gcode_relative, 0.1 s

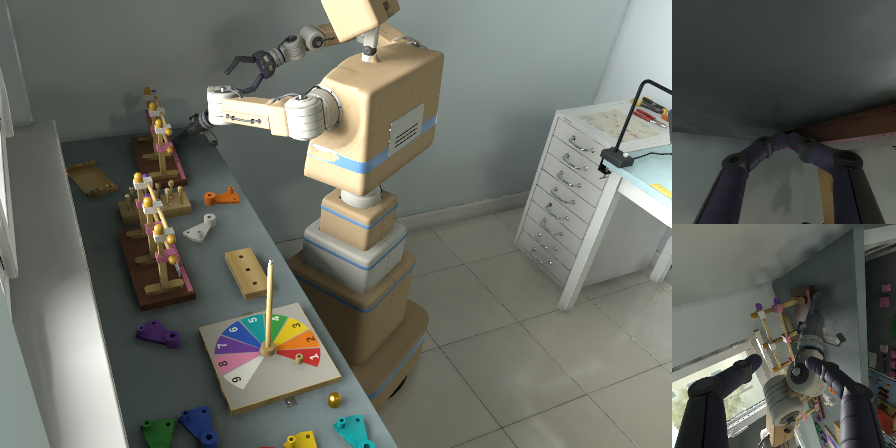R 533 -4 220, 39 84 -38, -47 -17 -87, 50, tips 0 -34 146, 0 33 147. L 656 147 18, 75 19 -64, -25 97 0, 0, tips 0 10 140, 0 -1 142. Base. Camera -777 1424 1051, 42 -70 -58, -82 -57 9

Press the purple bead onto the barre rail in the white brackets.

T1 G91 G1 X0.0 Y0.0 Z0.0 A0.0 B0.0 C0.0 S50.0
T2 G91 G1 X0.0 Y0.0 Z0.0 A0.0 B0.0 C0.0 S2.9
T2 M100 (thumb) 0.0 5.8 2.1
T2 M100 (index) 0.0 -7.0 3.1
